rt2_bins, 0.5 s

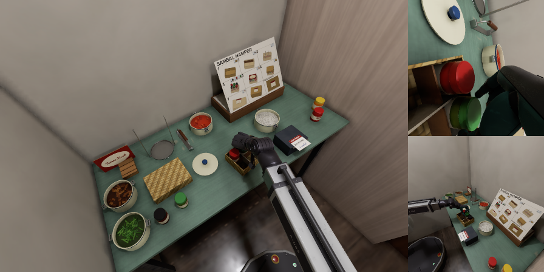R 613 -353 77, 10 -52 -85, 97 23 -2, 34, tips 15 11 122, 15 84 123, 7 36 86, -8 31 77, -18 32 67. Base. Camera 320 120 847, 49 -40 -77, -72 -68 -11

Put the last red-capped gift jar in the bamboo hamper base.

0 119 105 168 128 128 120 145 128 125 128 128 131 128 128 128 128 128 128 128 128 128 128 128 128 128
